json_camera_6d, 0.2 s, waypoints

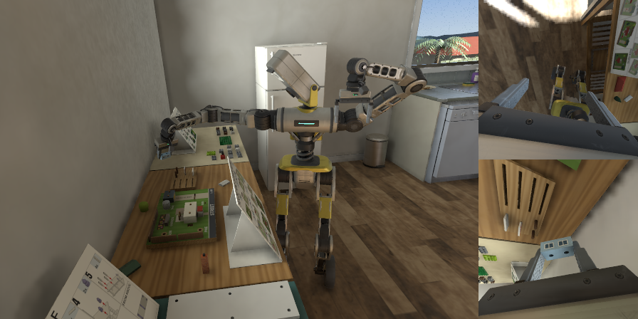R -402 -26 1547, -28 67 69, -76 29 -58, 53. L 459 -161 1171, 5 92 39, -97 -4 23, 110. Base. Camera 1540, -5 -92 -39
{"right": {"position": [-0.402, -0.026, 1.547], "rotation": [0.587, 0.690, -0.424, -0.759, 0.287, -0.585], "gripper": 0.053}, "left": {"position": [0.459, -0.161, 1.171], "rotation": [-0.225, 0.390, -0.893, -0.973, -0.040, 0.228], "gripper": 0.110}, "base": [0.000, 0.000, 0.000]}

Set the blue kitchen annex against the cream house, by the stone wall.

{"right": {"position": [-0.401, -0.027, 1.543], "rotation": [0.587, 0.689, -0.424, -0.759, 0.287, -0.585], "gripper": 0.043}, "left": {"position": [0.459, -0.161, 1.171], "rotation": [-0.225, 0.390, -0.893, -0.973, -0.040, 0.228], "gripper": 0.110}, "base": [0.000, 0.000, 0.000]}
